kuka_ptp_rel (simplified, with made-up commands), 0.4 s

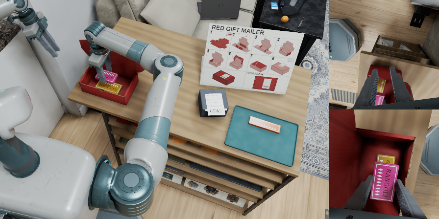R joints 84 5 -90 77 84 -88 -11, 641 67 967, 0 0 -100, -99 13 0, 54. L joints 92 50 -94 83 110 -79 -46, 664 300 1041, -5 -34 -94, 97 20 -12, 29. Torso joints 776. Base. Camera -106 -340 2003, 51 9 -85, 21 -98 3

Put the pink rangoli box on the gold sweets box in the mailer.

R: PTP_REL {A1 -2.52, A2 -0.39, A3 -1.13, A4 -1.41, A5 -2.05, A6 2.01, A7 -0.75}
R: GRIP(48.2)
L: PTP_REL {A1 -0.01, A2 -0.02, A3 0.00, A4 -0.09, A5 0.02, A6 -0.01, A7 -0.06}
